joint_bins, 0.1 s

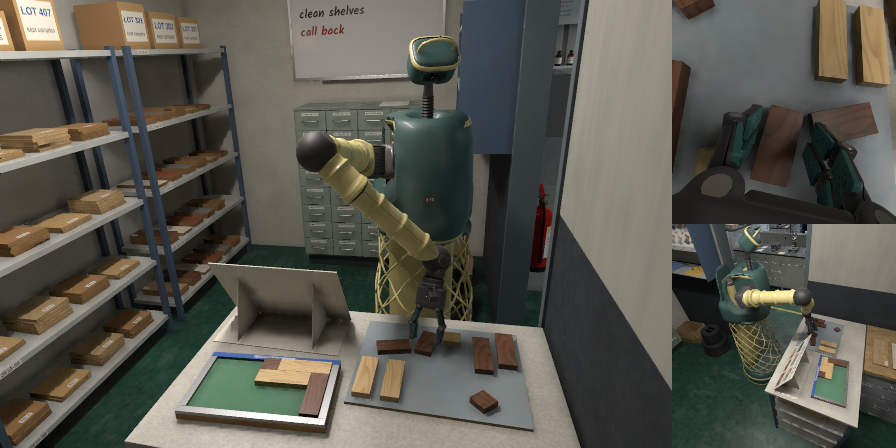R joints 110 18 42 122 60 61 134, 636 -50 53, 40 -15 -90, -35 -94 0, 64. Torso joints 756. Base. Camera 1777 -174 860, -93 -10 -36, -9 99 -5

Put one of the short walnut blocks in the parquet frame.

127 128 128 128 128 128 128 145 128 128 128 128
